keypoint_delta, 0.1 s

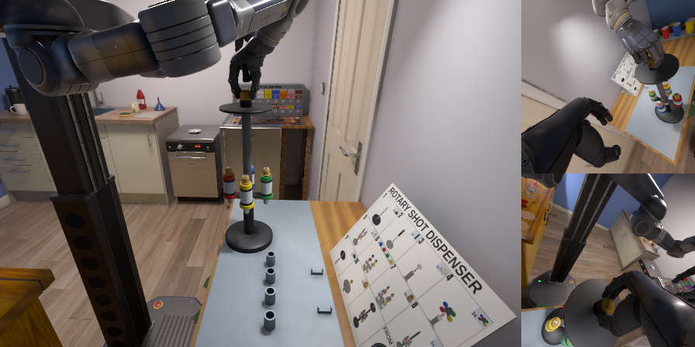R -38 92 700, 0 100 -1, -80 0 60, 25, tips 15 27 124, 24 67 125, 6 68 125, -10 40 63, -21 39 57. L -41 33 952, 0 100 0, -80 0 60, 44, tips 15 -17 124, 23 -76 125, 7 -76 125, -10 -40 66, -22 -39 60. Base. Camera 565, 0 42 91, 100 0 0

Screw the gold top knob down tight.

R499500500480500502520500498t500506499i500497500m500496500r500500497l500500498 L499500500497500503504500497t500500500i500500500m500500500r500500500l500500500 B500500500
